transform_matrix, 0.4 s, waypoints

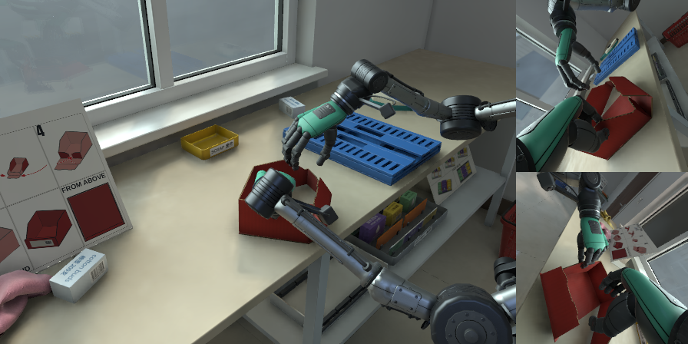R 595 -33 933, 18 0 -98, 68 73 13, 51, tips 15 14 124, 21 80 125, 4 80 125, -12 80 122, -28 82 110. L 625 91 873, 27 -28 -92, -4 95 -30, 0, tips 16 -42 122, 17 -54 123, 7 -45 63, -10 -43 56, -22 -41 51. Base. Camera 385 792 1410, 32 -80 -51, -93 -37 0
right matrix: -0.713 0.676 0.185 0.595 0.688 0.725 0.000 -0.033 -0.134 0.127 -0.983 0.933; gripper: 0.051; thumb: 0.015 0.014 0.124; index: 0.021 0.080 0.125; middle: 0.004 0.080 0.125; ring: -0.012 0.080 0.122; little: -0.028 0.082 0.110
left matrix: -0.961 -0.044 0.272 0.625 -0.121 0.954 -0.276 0.091 -0.247 -0.298 -0.922 0.873; gripper: 0.000; thumb: 0.016 -0.042 0.122; index: 0.017 -0.054 0.123; middle: 0.007 -0.045 0.063; ring: -0.010 -0.043 0.056; little: -0.022 -0.041 0.051
base: 0.000 0.000 0.000

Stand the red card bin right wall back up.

right matrix: -0.841 0.486 0.239 0.610 0.499 0.866 -0.006 -0.049 -0.210 0.114 -0.971 0.937; middle: 0.004 0.081 0.125; ring: -0.012 0.080 0.121; little: -0.028 0.083 0.110
left matrix: -0.964 -0.044 0.264 0.625 -0.119 0.954 -0.274 0.091 -0.240 -0.295 -0.925 0.868; thumb: 0.022 -0.060 0.114; index: 0.023 -0.028 0.108
